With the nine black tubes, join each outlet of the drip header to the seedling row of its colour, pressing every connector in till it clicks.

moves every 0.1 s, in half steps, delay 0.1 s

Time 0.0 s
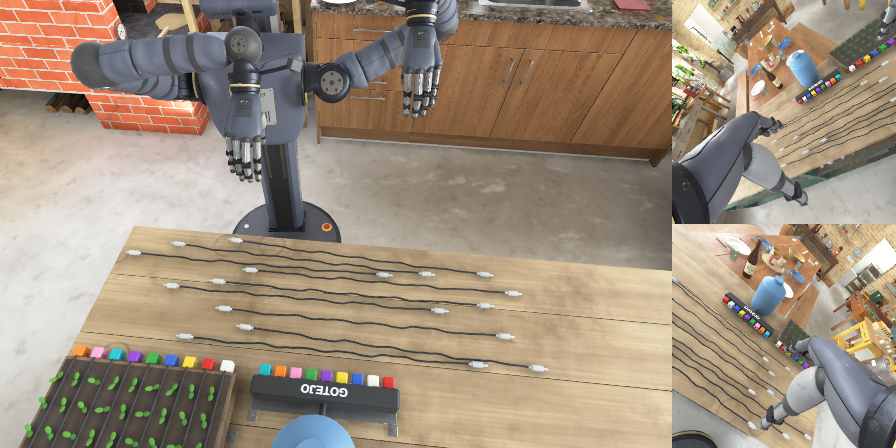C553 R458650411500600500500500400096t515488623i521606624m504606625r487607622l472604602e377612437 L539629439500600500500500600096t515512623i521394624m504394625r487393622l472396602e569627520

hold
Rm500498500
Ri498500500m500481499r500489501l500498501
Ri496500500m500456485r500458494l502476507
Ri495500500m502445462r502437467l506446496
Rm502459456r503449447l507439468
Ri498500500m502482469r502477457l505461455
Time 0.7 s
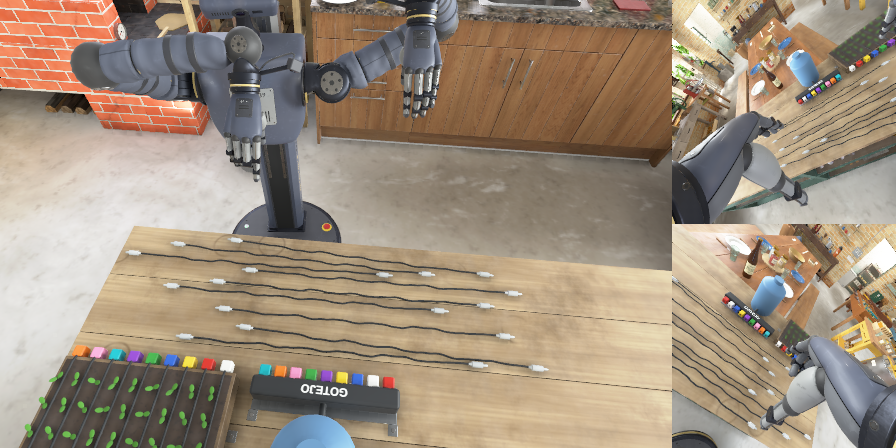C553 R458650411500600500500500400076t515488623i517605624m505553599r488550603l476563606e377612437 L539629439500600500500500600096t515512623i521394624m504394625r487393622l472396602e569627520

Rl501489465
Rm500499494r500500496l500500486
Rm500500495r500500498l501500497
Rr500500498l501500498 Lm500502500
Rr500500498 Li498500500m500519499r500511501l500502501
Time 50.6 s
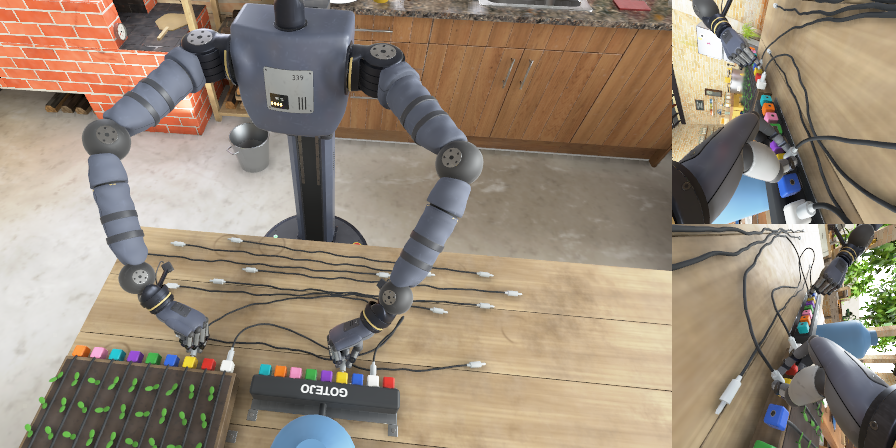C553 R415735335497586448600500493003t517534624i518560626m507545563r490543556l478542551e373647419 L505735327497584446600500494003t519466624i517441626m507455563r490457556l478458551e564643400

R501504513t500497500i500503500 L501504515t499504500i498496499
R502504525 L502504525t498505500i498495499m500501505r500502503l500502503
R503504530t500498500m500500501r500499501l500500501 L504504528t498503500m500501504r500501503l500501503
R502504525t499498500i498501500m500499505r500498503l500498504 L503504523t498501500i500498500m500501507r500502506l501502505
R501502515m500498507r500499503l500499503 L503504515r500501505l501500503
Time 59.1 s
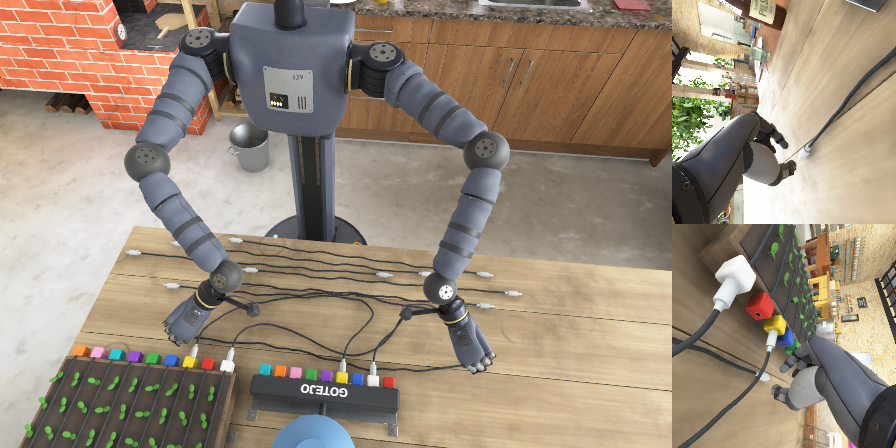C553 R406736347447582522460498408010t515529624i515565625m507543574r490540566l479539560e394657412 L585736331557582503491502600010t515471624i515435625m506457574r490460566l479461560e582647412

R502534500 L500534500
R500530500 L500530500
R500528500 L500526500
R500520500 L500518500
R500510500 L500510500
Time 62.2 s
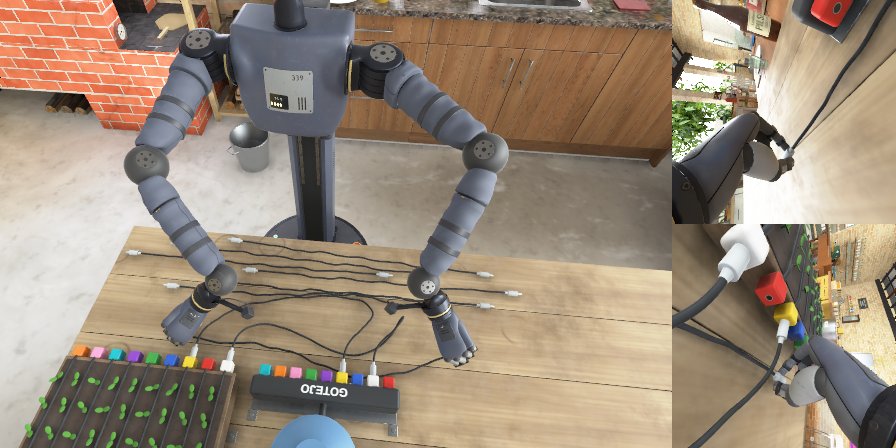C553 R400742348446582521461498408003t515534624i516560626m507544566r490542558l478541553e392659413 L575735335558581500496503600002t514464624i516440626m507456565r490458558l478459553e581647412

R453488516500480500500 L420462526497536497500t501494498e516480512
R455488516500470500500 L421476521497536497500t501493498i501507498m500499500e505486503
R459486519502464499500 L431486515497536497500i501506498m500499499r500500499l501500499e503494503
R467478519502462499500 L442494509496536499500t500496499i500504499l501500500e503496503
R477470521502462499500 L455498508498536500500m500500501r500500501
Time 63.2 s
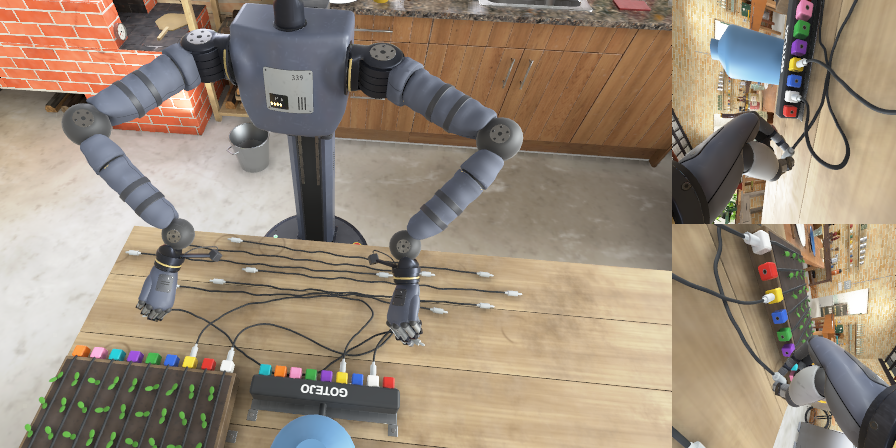C553 R389729357444582488520499402003t515534624i516559626m507544568r490541560l478541554e361643428 L546727340546578459558508581002t514464625i516439626m507456567r490458560l478460554e590643419

R536484504502462499500 L487500503500538502500
R541490501500462498500 L487500503502536500500
R543494500500462498500e492500508 L487498501502536500500
R544496496500462500500e492506508 L487498501502536500500
R545500494500460500500t499505499r500500501l501500501 L489502502504536501500
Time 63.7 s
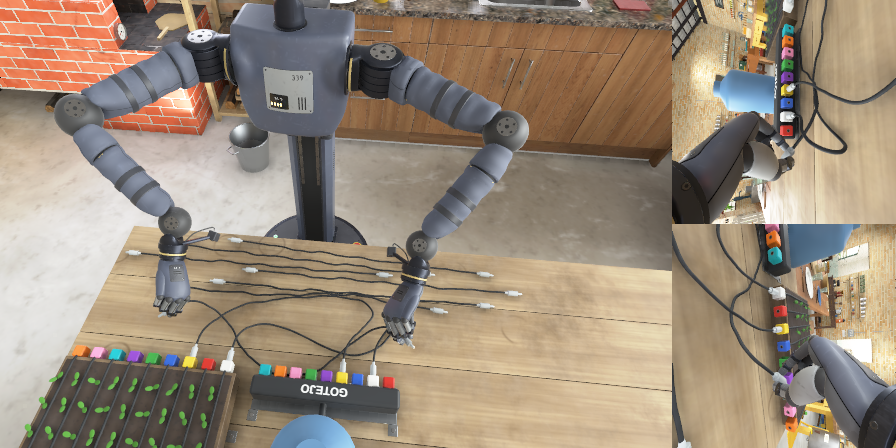C553 R399726356452583470553500415003t515534624i516559625m507544568r490541560l478541554e357639431 L542727341529579446582508556002t514464625i516439626m507456567r490458560l478460554e594642424

R546500494500460498500 L487502501504536501500
R546498494502462499500 L484502498504536499500
R548498495502462499500 L482504496506536499500
R551500493500460498500 L481506493507536497500
R551502492500460498500 L481510492507538497500
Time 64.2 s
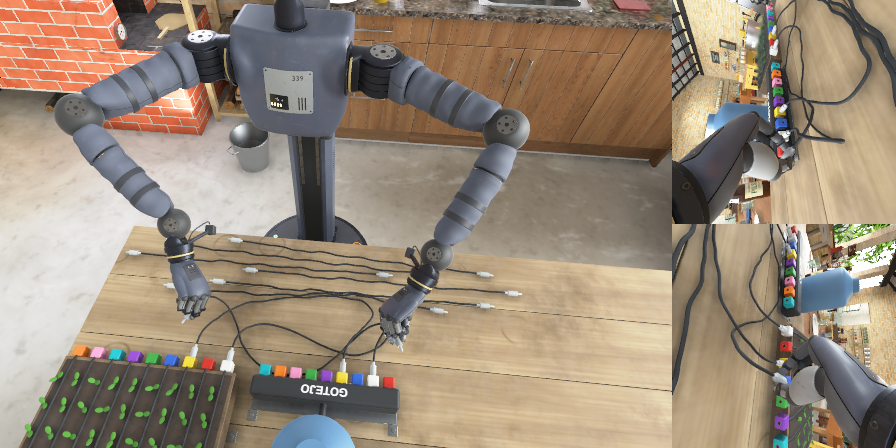C553 R413725354466583456580501440003t514534625i516559625m507544568r490541561l479540555e358638430 L537728340511581443596505527002t514464625i516439626m507456567r490458560l478460554e593640423

R554502488500462498500 L483516486505536497500
R552512481502462499500 L489522479505536497500e472524471
R546528470502462499500 L494526474505536495500
R530538460500470500500 L498524473505528497500t500496499i501505499m500500501
R510542457500484500500t501507498 L496520472502514499500
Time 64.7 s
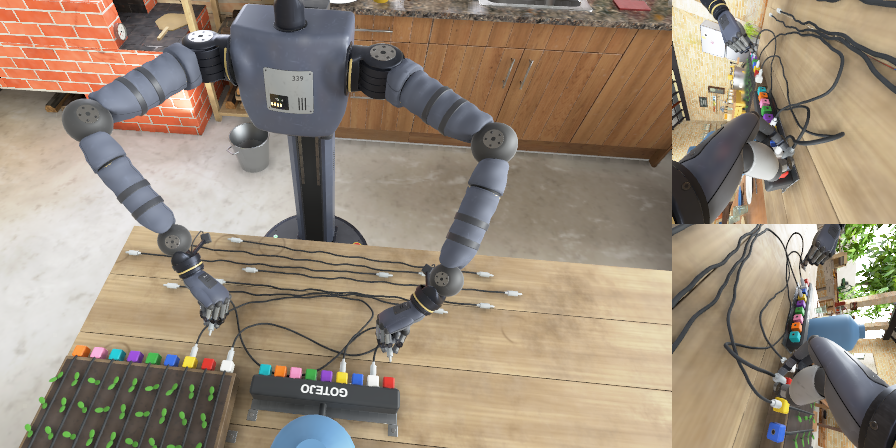C553 R427731347485584448596501473003t514534625i516559625m507544568r490541561l479540555e369637421 L534734334495584446600501492002t514464625i516439626m507456567r490458560l478460554e584644413

R497534458500494498500t501508498i501493498m499500499r500500499l500500499 L496512474
R495520462t501507498i501494498 L497504479
R498508473t501505499i501495499 L500500484
hold
Rm500500501l500500501
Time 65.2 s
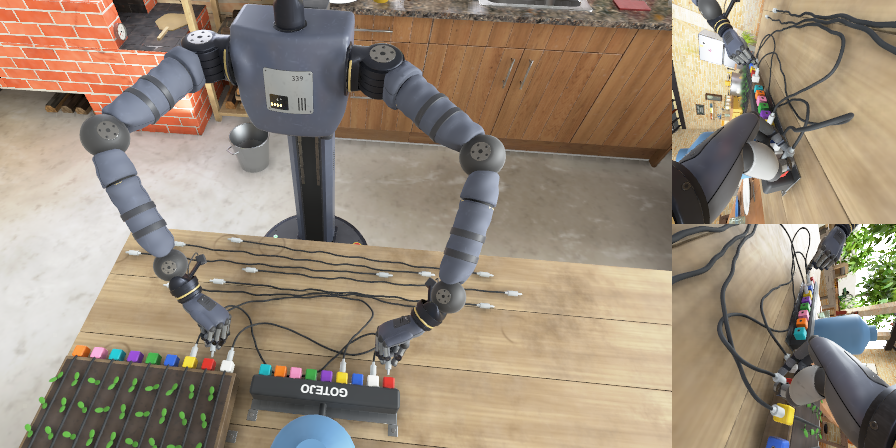C553 R427736339487584448597500476003t514534625i516559626m506544567r490541560l479540554e376641417 L533736329494584446599501490002t514464625i516440626m507456568r490458560l478460554e579647410

R498500501
hold
R500500500500502502500 L500500498
R500500500498506501500 L501500496502500499500
R502500500498510500500 L499500494
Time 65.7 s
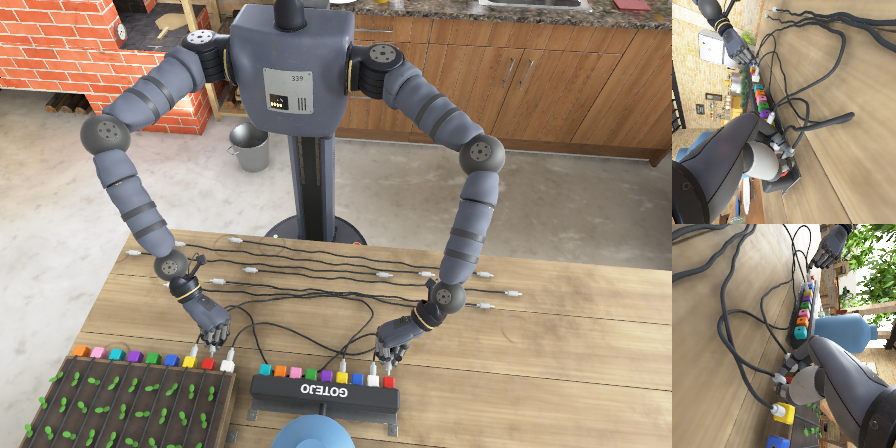C553 R427736339486584447597500475003t514534625i516559626m506544568r490541560l478540555e376641417 L533736329494584447600501490002t514464625i516440626m507456568r490458560l478460554e579647410

R500500502498512500500 L499498494
R500498498 L497500493
R501498496500504500500 L499500494
R501500494t502506498r500500501 L499500494
hold
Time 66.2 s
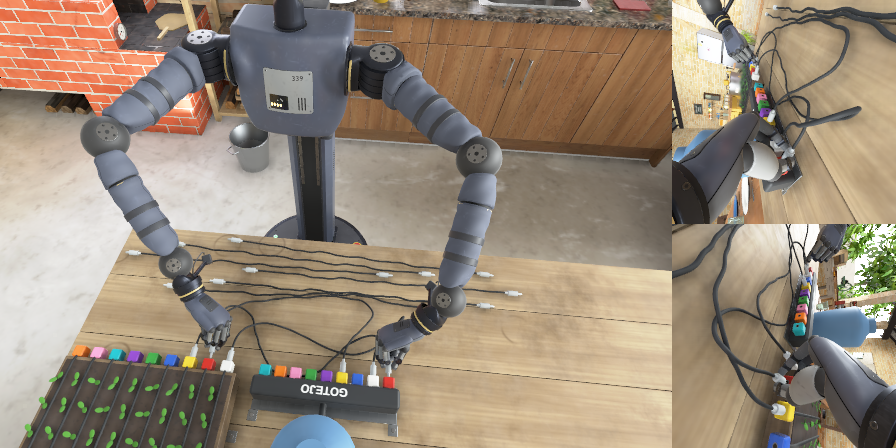C553 R427736338482583448595500468003t514534625i516559626m506544568r490541560l478540555e375643418 L533736327495585447600500490002t514464625i516440626m507456568r490458560l478460554e577647409

hold
hold
hold
hold
R502500500
R504498499
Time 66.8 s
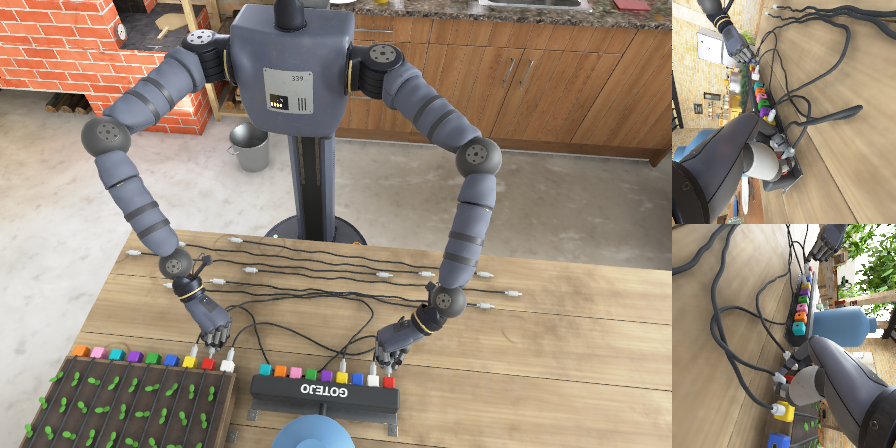C553 R427736338482583448595500468003t515534624i516559626m506544568r490541561l478540555e375643417 L533736327495585447600500490002t514464625i516440626m507456568r490458560l478460554e577648408

L500500500
R501500496
R499500494
R499500494
hold
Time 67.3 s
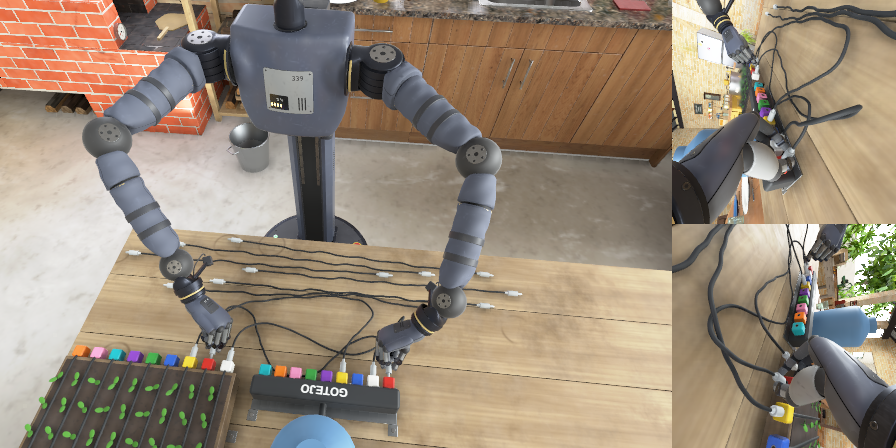C553 R427736337482583448595500468003t515534624i516559626m506544568r490541561l478540555e376643417 L533736327495585447600500490002t514464625i516440626m507456568r490458560l478460554e577648408

R500500498
hold
hold
Rt501507499i501493498 Lt500494498i501507498
R498500500t501511497i501489496m500500499r500500499l501500499 Lt500490496i501511496m500500499
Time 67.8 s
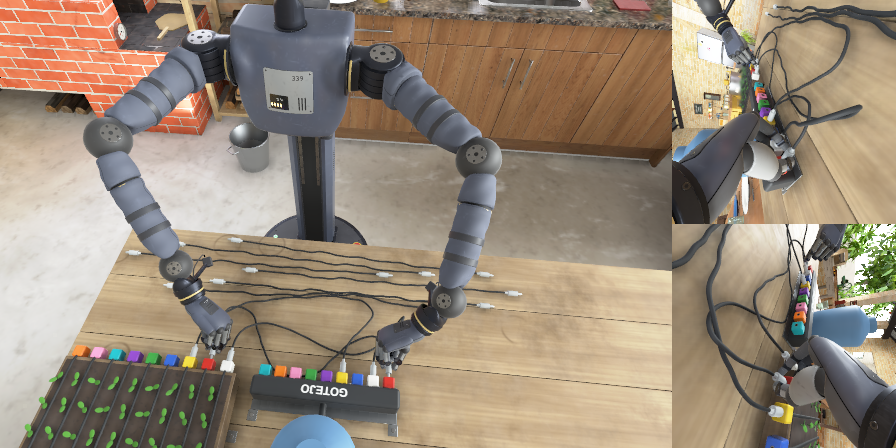C553 R427736337482583448595500468003t515534624i516559626m506544568r490541561l478540555e377643416 L533736327495585447600500490002t514464625i516440626m507456568r490458560l478460554e577648408

R499500498t502513496i502487495m500500497r500501497l500501498 L499498498t501488496i502513496m500500497r500500498l500499498
Lt501487496i502513496
R499500496t502513496i502487496m500500497r500501497l500501498 L499500496i502512496m500500497r500499497
R497500493t501513496l500501498 L499500494l500499498
R496500489 L498500489t501486495i502513495m500499498
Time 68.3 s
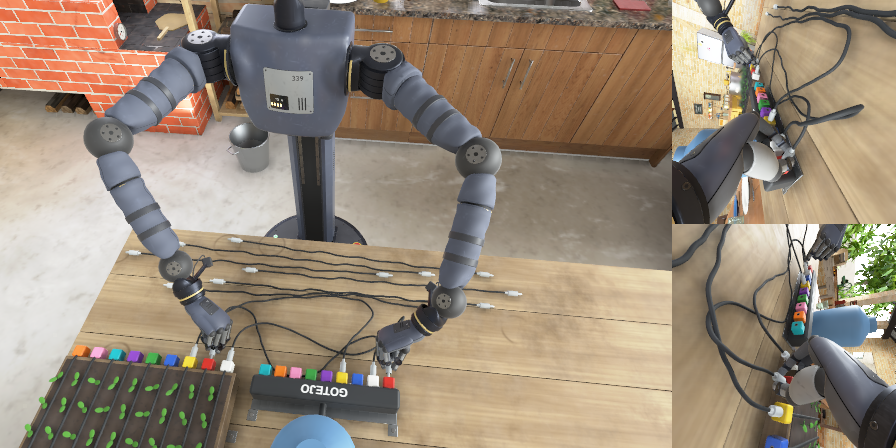C553 R427736336482583448595500468002t516535624i516558626m506544564r490542557l478542553e377643416 L533736327495585447600500490001t514464624i516441625m507456564r490458557l478459552e577648408

R495500485t501516494i502485494m500501499r499501499 L499500485t501483494i502516494r500499499
R494500480498500501500t501519493i503482493 L498500481t501480493i503518493
R493500478t501522492i503480492 L499500479t501478491i504520491
Rt501525491i504478491m500500499 L498502483t501476490i504523490
Rt501527489i505476489 Lt501474489i503525488
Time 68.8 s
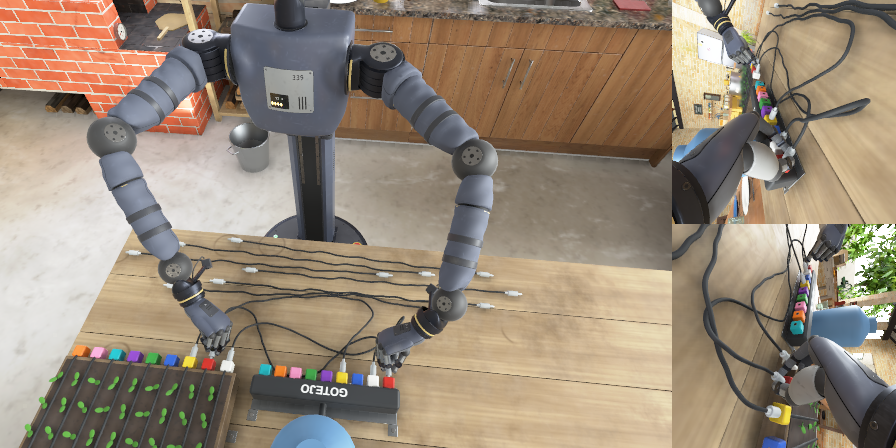C553 R427735335483583447595500469002t517535624i516557625m506545563r489543556l478542551e379643415 L533735325494585448599500490001t515464624i517441625m507455563r490457556l478458551e575649407

R491502486t501528488i505475488
hold
Rt500521492i503481492 Lt500480492i501519492
R491502488t500507498i501493498 Lt500493498i500507498
R492502490t500499500i500501500 L498502491t500501500i500499500
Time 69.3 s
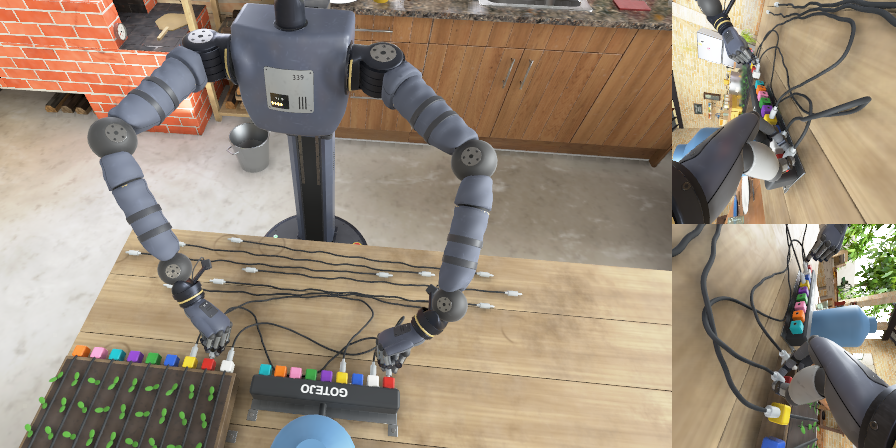C553 R427736335483583447595500469002t517535624i516557625m506545563r489543556l478542551e379643415 L533735325494585448599500490000t516464624i518442625m507455563r490457556l478458551e575649407

R493502494t500498500i500502500 L499502496t500502500i501498500
R494502501t500497500i500503500 L500502500t499503500i500497500
R499506514t500496500i500503500 L501504513t499503500i500497500
R500506525t499497500i499504500m500499505r500498503l501498503 L500504525t500503500
R503506530i499503499m500499504r500499503l500499503 L501504529i500499500
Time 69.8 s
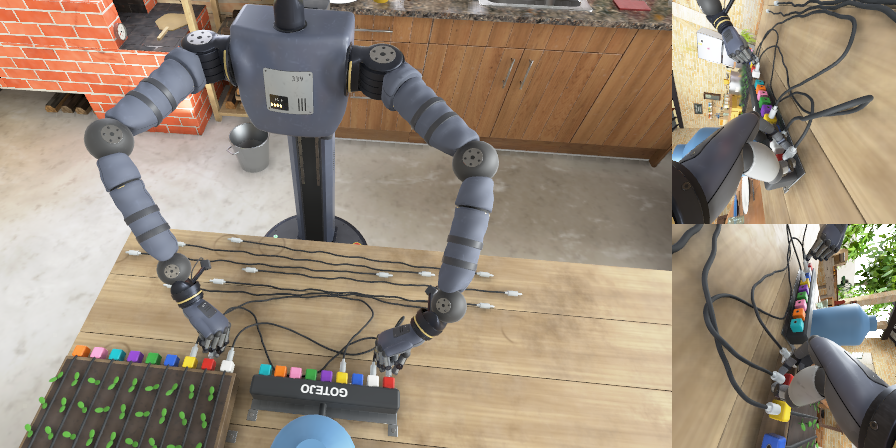C553 R426736335482583447595500468008t517531625i516562626m506545563r489543556l478542551e377643416 L533736325495585447600500490006t516468625i519438626m507455563r490457556l478458551e576648407

R504502526m500499507r500498506l501498505 L500502527t500502500i499500500m500501504r500500503l500500502
R501502515t499500500r500499503l500500503 L501502515i498499500m500501506r500502506l501502505
Ri500500501m500501504r500500502l501498503 L499502504i497499500m499500506r500501503l501503505
R500502500m500501503r500500502l501499503 Lm499500506r500502505l501502505
Ri500499500m500500502 Lm500500502r500502503l500500503
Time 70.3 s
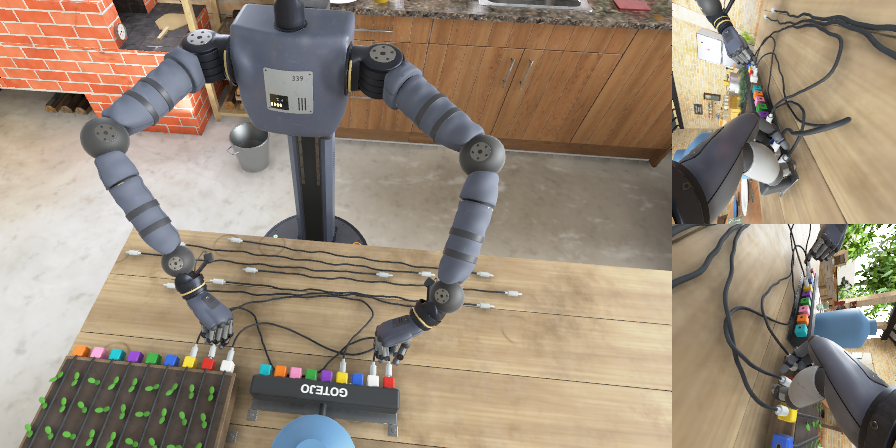C553 R427737340482583447595500468011t515529625i515566626m506544571r490541562l478540557e373645419 L533737330495585447600500490010t516470625i516436626m506455569r490458561l478460556e579647410

Rm500500502r500500502 Lm500500502r500502503l500500502
Rm500500502r500500502l500500501 Lm500500502r500500502l500500502
Rt500506500i501495500m500499502r500499502 Lt499495500i500505500m500501503r500500502
R498498500 L502500500
Rt499506500i500495500 L504500499t500495500i501506500
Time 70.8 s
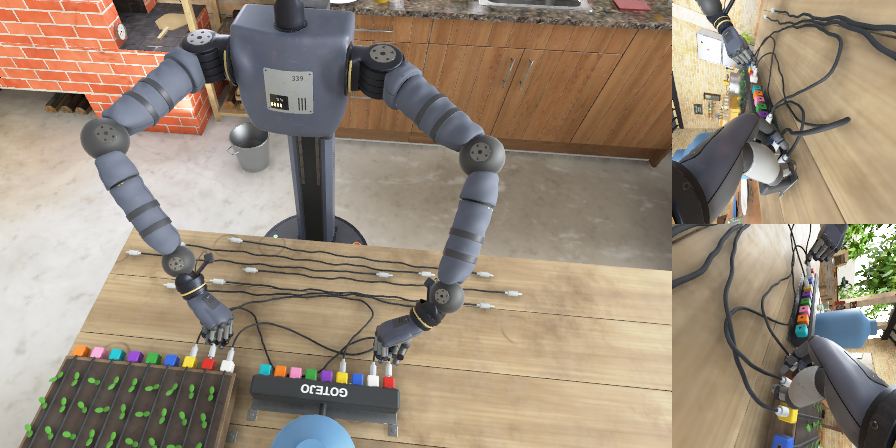C553 R427737340482583447595500468009t515530625i515564625m506544574r490541565l478539560e373645419 L533737330495585447600500490008t515469625i515437626m506456573r490460565l478461559e579647410

Rt499506500i500495500 Lt500495500i501506500
Rt500506500i500495500 L500498500t500495500i501506500
Rt500506500i500495500 Lt500495500i500506500
R500498498t500502499i501494500 Li500503500
R501498496t501507498i501494498 L499498496t500493498i501507498
